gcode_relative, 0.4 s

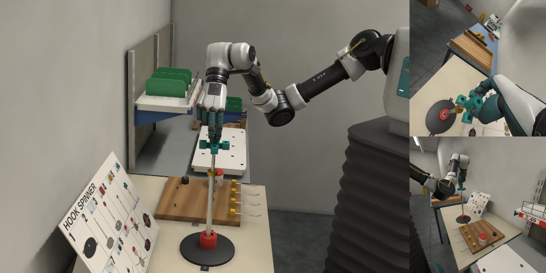R 495 -316 357, 0 0 -100, 74 67 0, 18, tips 15 30 124, 24 62 125, 6 64 125, -10 42 56, -22 42 51. Base. Camera 1223 509 764, -60 -72 -35, -78 62 6

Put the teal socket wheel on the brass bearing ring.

G91 G1 X-0.6 Y0.5 Z-3.4 A-0.4 B-1.5 C-4.1 S3.2
M100 (ring) 0.3 1.4 -0.1
